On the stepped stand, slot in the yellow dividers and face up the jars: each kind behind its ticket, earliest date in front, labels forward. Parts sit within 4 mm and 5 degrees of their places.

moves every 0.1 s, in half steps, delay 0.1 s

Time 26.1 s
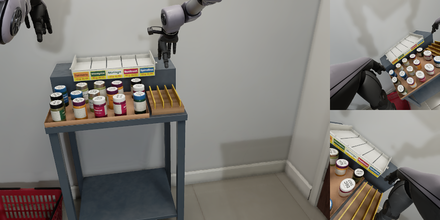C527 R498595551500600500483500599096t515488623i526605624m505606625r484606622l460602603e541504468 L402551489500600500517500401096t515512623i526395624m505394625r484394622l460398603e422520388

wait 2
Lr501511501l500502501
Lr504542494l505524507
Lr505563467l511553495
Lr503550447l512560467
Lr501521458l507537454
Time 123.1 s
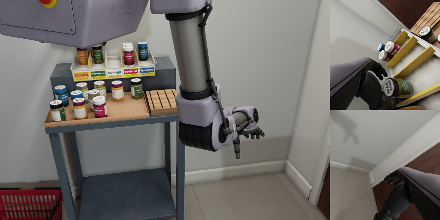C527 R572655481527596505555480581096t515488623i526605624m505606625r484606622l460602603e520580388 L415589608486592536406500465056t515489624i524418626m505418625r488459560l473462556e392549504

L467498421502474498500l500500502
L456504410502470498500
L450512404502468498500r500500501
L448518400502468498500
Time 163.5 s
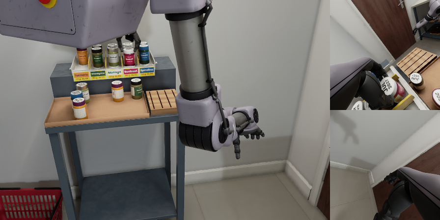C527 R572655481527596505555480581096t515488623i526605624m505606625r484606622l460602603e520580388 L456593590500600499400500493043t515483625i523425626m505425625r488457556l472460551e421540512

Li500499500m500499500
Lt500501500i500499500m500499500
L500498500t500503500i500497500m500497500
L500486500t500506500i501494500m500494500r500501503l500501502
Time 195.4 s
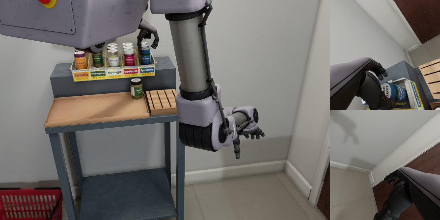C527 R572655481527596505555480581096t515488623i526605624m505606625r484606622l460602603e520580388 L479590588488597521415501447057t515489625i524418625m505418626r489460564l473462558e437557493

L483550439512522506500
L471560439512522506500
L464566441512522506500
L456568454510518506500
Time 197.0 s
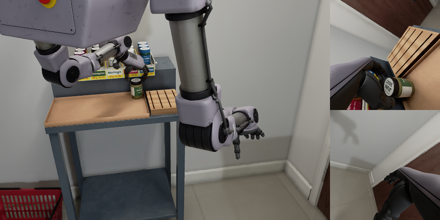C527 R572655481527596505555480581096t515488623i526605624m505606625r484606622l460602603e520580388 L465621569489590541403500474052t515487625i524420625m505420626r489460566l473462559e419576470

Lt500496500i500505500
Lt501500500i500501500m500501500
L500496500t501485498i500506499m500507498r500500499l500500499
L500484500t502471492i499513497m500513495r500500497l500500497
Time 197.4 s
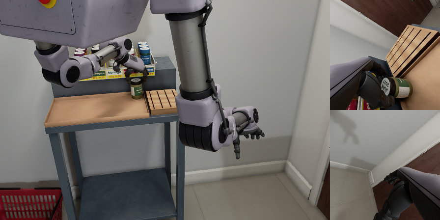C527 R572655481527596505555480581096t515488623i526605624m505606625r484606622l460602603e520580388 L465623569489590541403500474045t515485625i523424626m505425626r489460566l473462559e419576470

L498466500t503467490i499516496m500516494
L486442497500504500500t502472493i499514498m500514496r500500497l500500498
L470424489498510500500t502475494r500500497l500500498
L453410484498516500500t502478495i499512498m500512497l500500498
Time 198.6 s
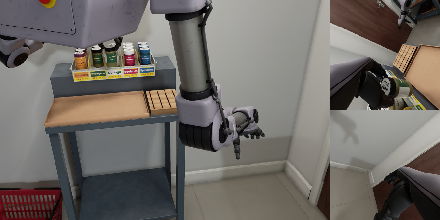C527 R572655481527596505555480581096t515488623i526605624m505606625r484606622l460602603e520580388 L438581565503591542400499508043t515484624i523425625m505426626r488459557l472461552e373559484

L422488549500526500500t501483497m500508498l500500499
L440512554500524500500i499508499r500500499
L458528556500522500500
L478542547500518500500t501485498
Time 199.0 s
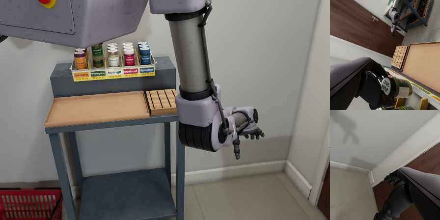C527 R572656481527596505555480581096t515488623i526605624m505606625r484606622l460602603e520580388 L422577574511591541404500527043t515483624i523425625m505426626r488457556l472460551e363545491

L491546536500514500500i500507499l500499500
L499530520t500486498m500507498
L500512508t500487498
L498500500500500502500i500506499m500506498
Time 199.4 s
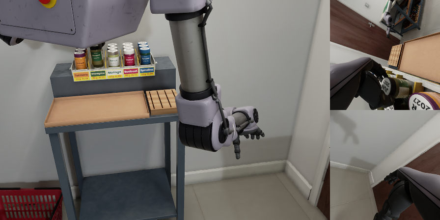C527 R572655481527596505555480581096t515488623i526605624m505606625r484606622l460602603e520580388 L420585582516591539407501537043t515483625i523425625m505426626r488457556l472460551e373547497

Lt501488498
hold
L500502502
L500510506496498502500t501486498m500507498
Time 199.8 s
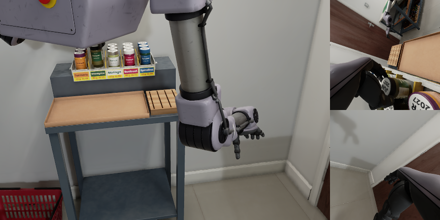C527 R572655481527596505555480581096t515488623i526605624m505606625r484606622l460602603e520580388 L419585582516591539407500537043t514483624i523425625m505426625r488457556l472459551e373548497

L502518508492496502500t502485498i500507499
L504530506494496502500
L502536502t501488498i500505499m500506498
L500530498t500496500i500502500m500502500
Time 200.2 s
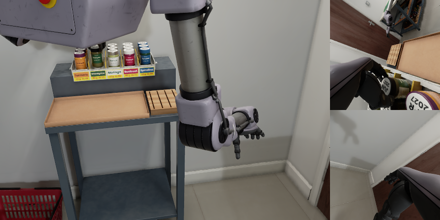C527 R572655481527596505555480581096t515488623i526605624m505606625r484606622l460602603e520580388 L420589583514592536406500535043t515483624i523425625m505426625r488457556l472459551e377549498

L498516500t499500500i500499500m500499500
Lt500501500
Lt500501500i500499500m500499500
Lt500501500i500499500m500499500
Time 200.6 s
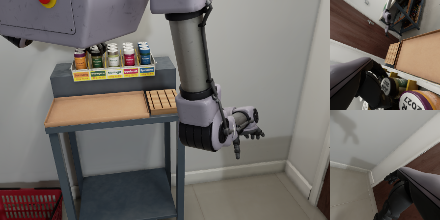C527 R572655481527596505555480581096t515488623i526605624m505606625r484606622l460602603e520580388 L420593583513592536406500535046t514485625i523423625m505424626r488457556l472459551e379550498

L500498498t500503500i500497500m500497500
L500488498t500505500i501495500m500493500r500501503l500501502
L502476498t501501500i500499500m500498500r500501505l500501504
L507464484t501502500i500497500m500497500r500501505l500501504
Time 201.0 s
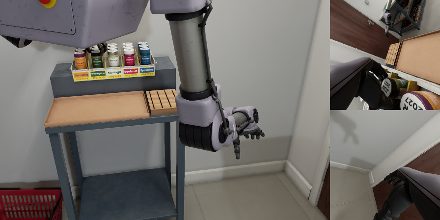C527 R572655481527596505555480581096t515488623i526605624m505606625r484606622l460602603e520580388 L420592583513592536406500535054t514489625i524420625m505420626r488458557l472460552e378550498

L515460465t501504500i501495500m500495500r500501506l500501504
L526460443t500508500i501491500m500491500r500501505l500501504
L535464431t500510500i501490500m500489500r500501504l500501503
L543468420t500511500i501489500m500489500l500501503
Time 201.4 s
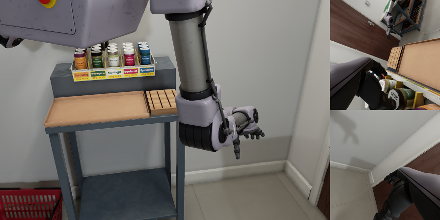C527 R572655481527596505555480581096t515488623i526605624m505606625r484606622l460602603e520580388 L423584575513592536406499535066t515494625i524413626m505413626r489460564l473461558e371549494

L547472418t500510500i501491500m500490500
L547476420t500506500
L545478424
L537484436i500499500
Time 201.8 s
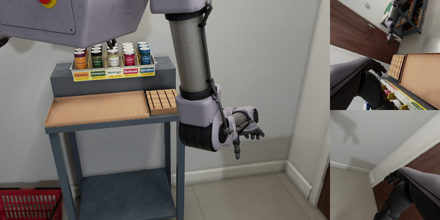C527 R572655481527596505555480581096t515488623i526605624m505606625r484606622l460602603e520580388 L433578558513592537406499535088t515505625i525402626m505402626r489460566l473462560e362548487

L530488451
L519494471
hold
hold
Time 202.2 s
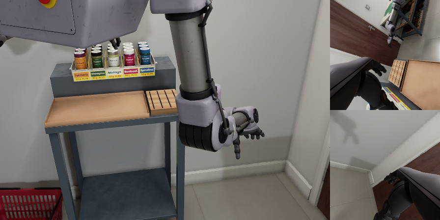C527 R572655481527596505555480581096t515488623i526605624m505606625r484606622l460602603e520580388 L438576550513592536406500535089t515505625i525401626m505401626r489460566l473462560e360549483

hold
hold
hold
hold
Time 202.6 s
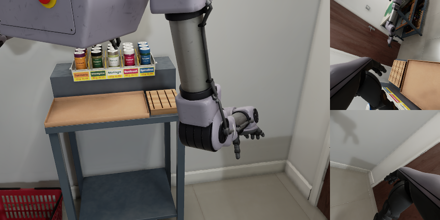C527 R572655481527596505555480581096t515488623i526605624m505606625r484606622l460602603e520580388 L438576550513592536406500535089t515505625i525401626m505401626r489460566l473462560e360549483

hold
hold
hold
hold
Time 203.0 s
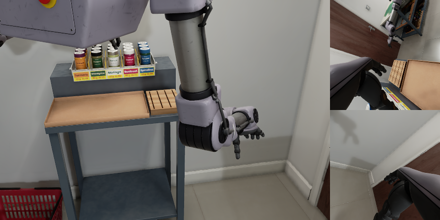C527 R572655481527596505555480581096t515488623i526605624m505606625r484606622l460602603e520580388 L438576550513592536406500535089t515505625i525401626m505401626r489460566l473462560e360549483

done
